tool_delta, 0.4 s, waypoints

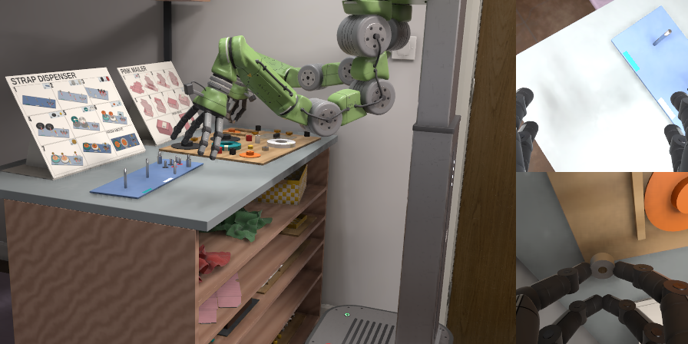R -102 397 2490, -27 94 22, -63 0 -78, 18, tips 18 -16 146, 18 18 146, -18 6 146, -18 -6 146. L -155 316 1529, -39 91 -17, -55 -8 83, 126, tips 18 74 147, 18 -74 147, -18 -74 147, -18 74 147. Base. Camera 449, 1 24 97, 100 -3 0

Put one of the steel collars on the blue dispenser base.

R525563457490500473485t500511496i500485494m500485492r500515492 L500499500500500500500
